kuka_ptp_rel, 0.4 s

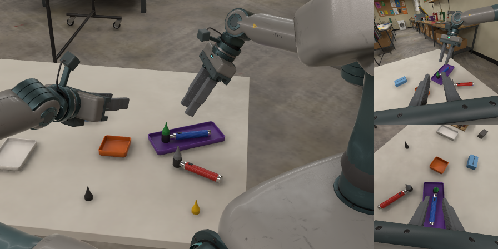R joints 88 31 -93 52 -63 68 -62, 820 -210 909, 14 49 -86, 97 -23 2, 38. L joints 94 42 -100 106 71 -18 24, 722 28 1036, 50 -75 -43, -82 -57 3, 33. Torso joints 662. Camera -202 350 1599, 74 -40 -54, -46 -89 2

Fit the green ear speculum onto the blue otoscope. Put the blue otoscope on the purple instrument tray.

R: PTP_REL {A1 0.71, A2 0.01, A3 -1.60, A4 0.03, A5 1.36, A6 -0.53, A7 -0.33}
L: PTP_REL {A1 0.10, A2 0.00, A3 0.00, A4 0.04, A5 0.09, A6 -0.05, A7 0.00}
SET_torso({t1 -0.8})
